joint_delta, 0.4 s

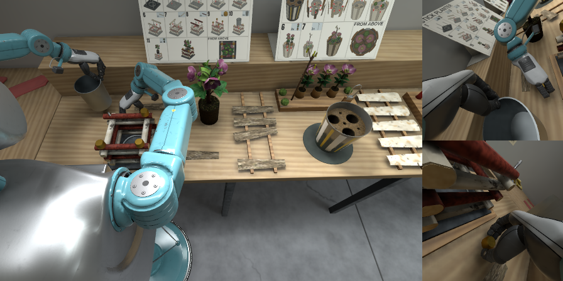R joints 83 12 -95 50 123 -67 -84, 532 -37 19, 0 0 -100, -34 94 0, 32, tips 15 24 124, 24 70 125, 7 70 125. L joints 118 20 -126 75 125 -34 -12, 607 70 173, 0 0 -100, -64 77 0, 0, tips 16 -40 124, 21 -50 126, 5 -52 125. Torso joints 321. Base. Camera -66 -356 787, 51 -1 -86, -3 -100 -1

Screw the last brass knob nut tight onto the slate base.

R500500500500499501500489t500505500i500493500m500496500 L501499500499500498500500t508460475i497527486m500513493
